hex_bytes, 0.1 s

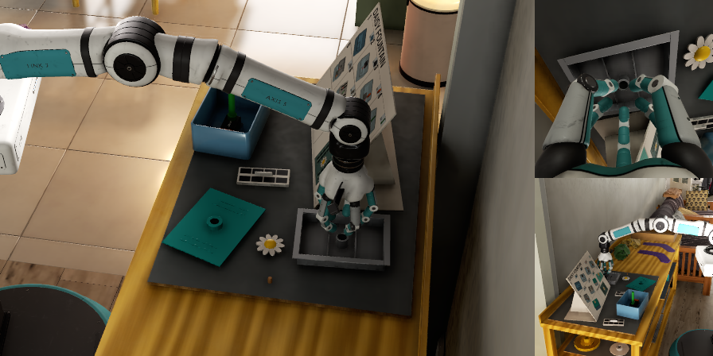R 153 1256 1280, 0 100 0, -30 0 95, 38, tips 0 -27 147, 25 -8 147, 16 22 146, -15 22 146, -26 -9 146. Base. Camera 1338, 0 67 75, 100 0 0

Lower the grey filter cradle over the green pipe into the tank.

7FA8038818008037F2C2E800800800800800800800800800800800800800800800800800800
